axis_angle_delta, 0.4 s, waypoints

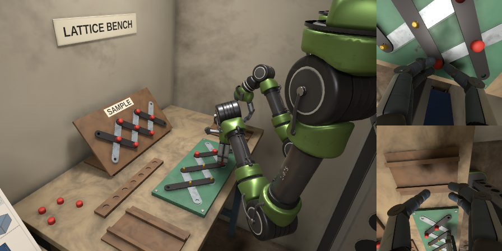R 374 -376 95, -1 0 -100, -100 -1 1, 35, tips 0 -26 145, 12 25 146, -12 26 147. L 346 -94 36, -2 5 -100, 20 -98 -5, 15, tips 0 16 145, 12 -16 147, -12 -16 146. Base. Camera 119 702 613, 39 -79 -47, -88 -46 5

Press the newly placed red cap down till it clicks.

right position: 0.0 0.0 0.0; gripper: 3.5; thumb: 0.0 0.0 0.0; index: 0.0 -0.1 0.0; middle: 0.0 0.0 0.0
left position: 0.0 0.0 0.7; rotation: -0.84 -0.54 -0.04 0.7; gripper: 0.4; thumb: 0.0 -0.9 -0.3; index: 0.0 0.7 -0.2; middle: 0.0 0.7 -0.2
base: 0.0 0.0 0.0
